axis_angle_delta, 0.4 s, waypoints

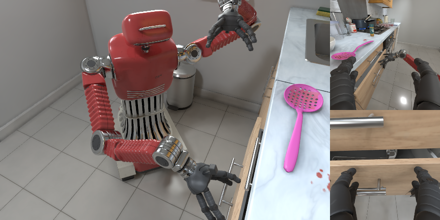R 845 68 692, 59 60 -53, 71 -70 0, 126, tips 19 -73 146, 18 74 147, -18 74 147, -18 -74 147. L 466 238 1009, 85 -43 -30, -45 -89 1, 126, tips 18 74 147, 18 -74 147, -18 -74 147, -18 74 147. Camera 1083 -212 1342, -71 24 -67, 32 95 0

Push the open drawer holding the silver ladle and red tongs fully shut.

right position: 2.8 2.8 0.0; rotation: 0.18 -0.52 -0.83 0.2; thumb: 0.0 0.1 0.0; index: 0.0 -0.4 0.1
left position: 0.0 0.0 0.0; rotation: -0.09 -0.88 -0.46 0.1
